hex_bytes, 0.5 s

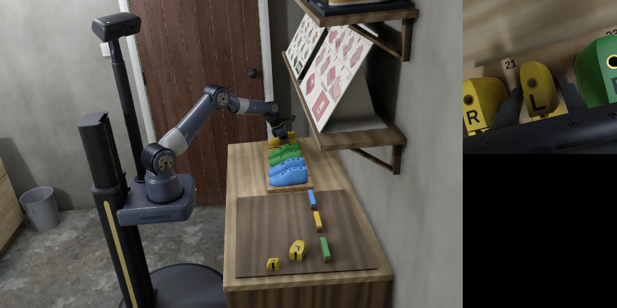R 196 962 1927, 41 91 1, 0 1 -100, 54. Base. Camera 1005, -5 45 89, 99 10 0

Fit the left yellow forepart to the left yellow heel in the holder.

8DA80161980080080082D800800800
